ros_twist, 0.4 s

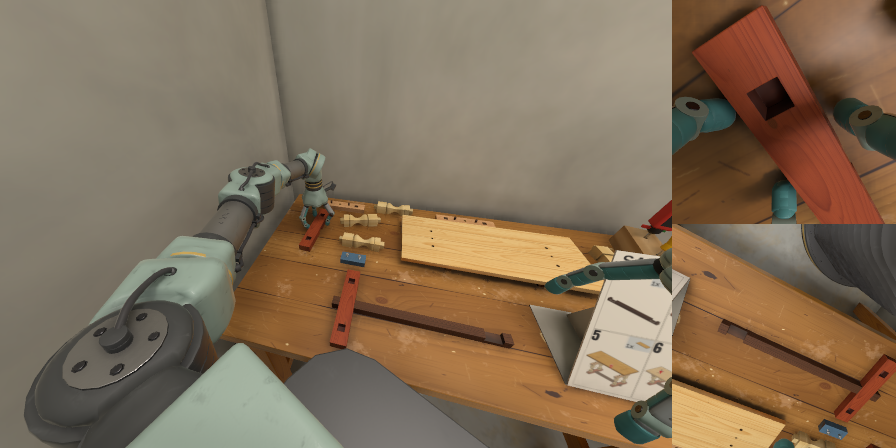R 352 -135 326, 0 0 -100, -37 93 0, 142, tips 0 -82 147, 71 41 147, -71 41 147. L 586 526 20, 1 0 -100, 34 -94 0, 69, tips 0 43 147, 37 -21 146, -37 -21 147. Base. Head 37 40. Camera 94 53 574, 61 46 -65, 61 -79 0

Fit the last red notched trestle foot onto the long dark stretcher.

right_twist: {linear: {x: 0.000, y: 0.000, z: 0.000}, angular: {x: 0.00, y: 0.00, z: 0.00}}
right_gripper: {position: 0.142}
right_thumb: {thumb_x: 0.000, thumb_y: 0.000, thumb_z: 0.000}
right_index: {index_x: 0.000, index_y: 0.000, index_z: 0.000}
right_middle: {middle_x: 0.000, middle_y: 0.000, middle_z: 0.000}
left_twist: {linear: {x: 0.000, y: 0.000, z: 0.000}, angular: {x: 0.00, y: 0.00, z: 0.00}}
left_gripper: {position: 0.056}
left_thumb: {thumb_x: 0.000, thumb_y: -0.021, thumb_z: 0.000}
left_index: {index_x: -0.016, index_y: 0.008, index_z: 0.000}
left_middle: {middle_x: 0.017, middle_y: 0.012, middle_z: 0.000}
cmd_vel: {linear: {x: 0.000, y: 0.000}, angular: {z: 0.000}}
head: {pan: 0.00, tilt: 0.00}
